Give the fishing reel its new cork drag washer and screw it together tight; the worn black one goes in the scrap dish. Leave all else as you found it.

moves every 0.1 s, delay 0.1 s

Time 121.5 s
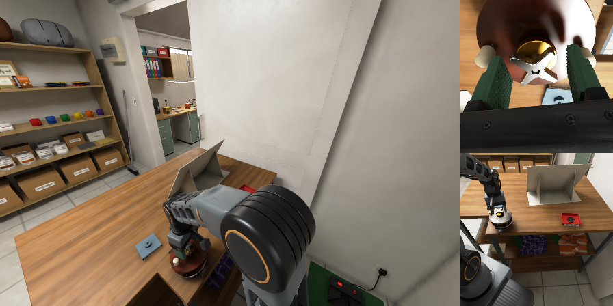C528 R462641334501600499460500408061e515547279

R501501499500447500500
R500501498500442500500
R500500498500439500500
R501500499499438500500
R501500499499438500500
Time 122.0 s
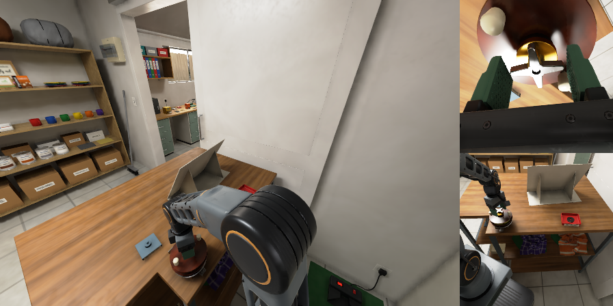C528 R462641334501600501548500412061e516547279

R500501499499439500500
R500500498500439500500
R501500498500438500500
R501500499500438500500
R501501499499439500500
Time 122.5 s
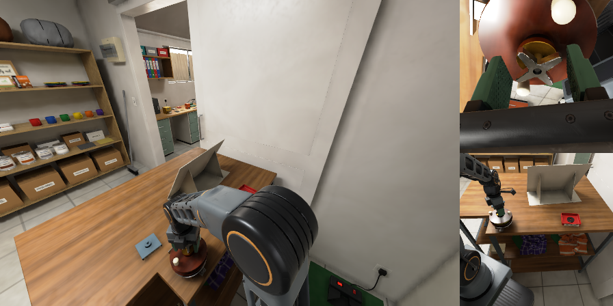C528 R462641334500600501599500516061e516547279

R501501499500439500500
R501500498500438500500
R501500498500438499500
R500500499500438499500
R500501499500438500500
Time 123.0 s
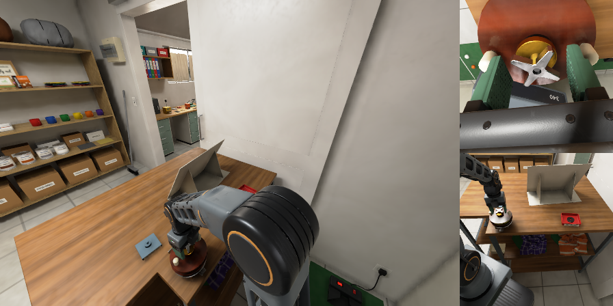C528 R462641334499600500540500592061e516547279

R501500498499439500500
R501500498499439500500
R501500499500439500468
R501501499500443500500
R501501499500451500464
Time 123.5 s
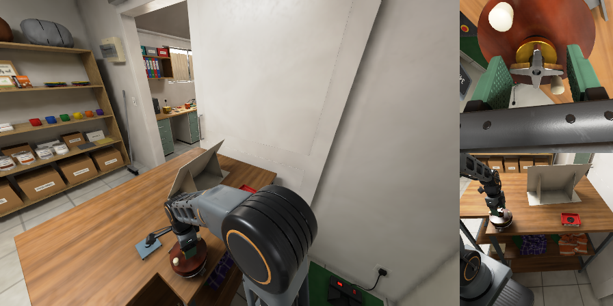C528 R462641334499600499436500577061e516547279

R500500499500471500500
R500500498500489500500
hold
hold
hold
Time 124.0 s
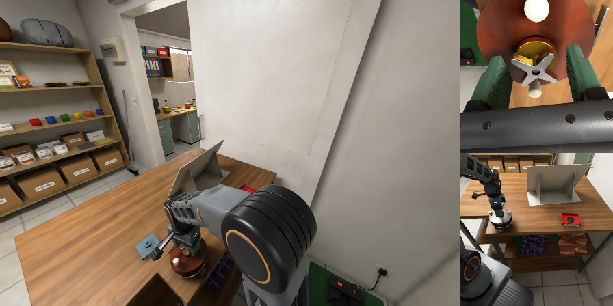C528 R462641334500600499408500540061e516547279

hold
hold
hold
hold
R501500499501503500500
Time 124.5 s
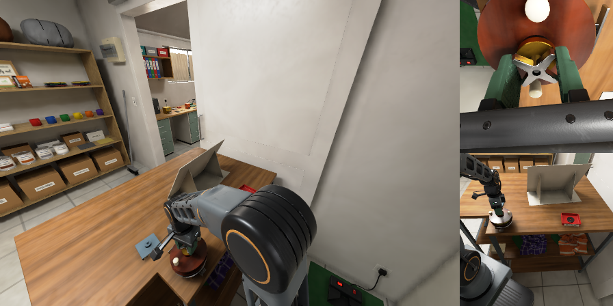C528 R462641334500600499408500540040e516547279

R501500499501519500500
R501500499501538500500
R501500499501552500500
R501500499501559500500
R501500499501561500500
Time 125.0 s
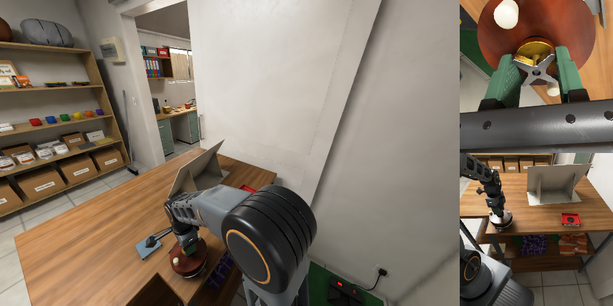C528 R462641334500600499445501584040e516547279

R501500499501561500500
R501500499502562500500
R501500499502562499500
R501500498501561499500
R501500498501561500500
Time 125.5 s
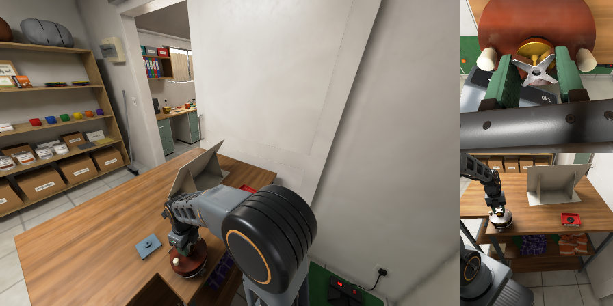C528 R462641334499600499550501586040e516547279

R501500498501562500500
R501500498501562499500
R501500498501562499500
R501500498501561499500
R500500498501562499500
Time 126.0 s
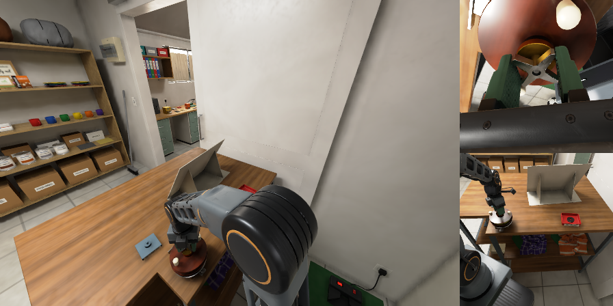C528 R462641335499600500600501493040e516547279

R500500498501562499500
R500500498501562499500
R500500498501561500500
R500500498501561500500
R499500498501561500500
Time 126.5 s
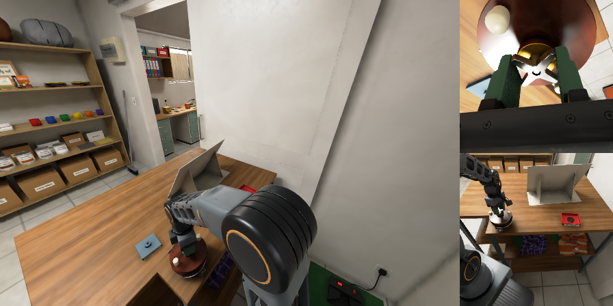C528 R463642334500600500538500407040e516547279

R499500498501557499500
R499500498501549499521
R499500499501530500500
hold
hold
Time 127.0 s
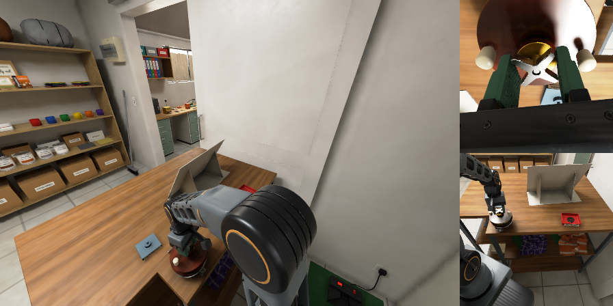C528 R462641334500600500460500408046e516547279

R501501498
hold
hold
hold
R501500499500481499500
R501500499500461499500
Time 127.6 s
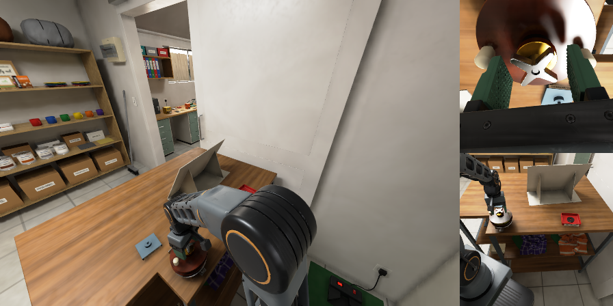C528 R462642334500600500460500408061e516547279

R500500499500448500500
R500500498499443500500
R501501498499439500500
R501501499500439500469
R501500499500444500500
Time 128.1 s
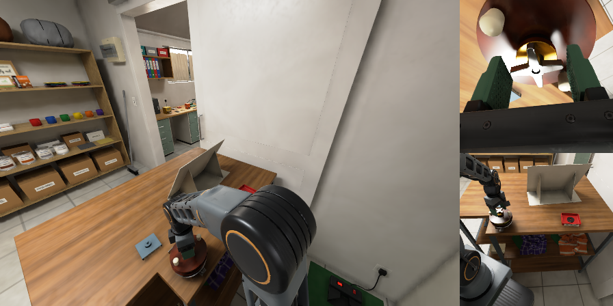C528 R462642334501600500547500412061e516547279

R500500499500453500464
R500500499500472500500
R501500498500489500500
R501500498
hold
